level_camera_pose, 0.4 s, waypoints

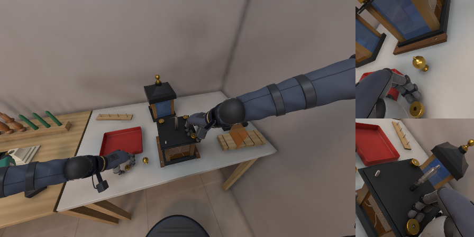R 68 410 311, 0 100 0, -65 0 76, 31, tips 15 24 124, 23 69 125, 7 70 126, -10 40 66, -22 39 59. L -243 575 245, 2 100 5, -63 5 -78, 34, tips 15 -22 124, 24 -71 125, 6 -71 125, -10 -40 66, -21 -39 59. Base. Head 0 45. Camera 591, 0 70 71, 100 0 0
R517603328500600500435500576031t500500500i500500500m500500500r500500500l500500500 L439644311502600505437505422034t500500500i500500500m500500500r500500500l500500500 B500500500 E500500

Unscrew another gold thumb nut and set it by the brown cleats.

R517603328500600500500500600030t500499500i500499500r500501498l500500499 Lt501500501l499500500 E502503
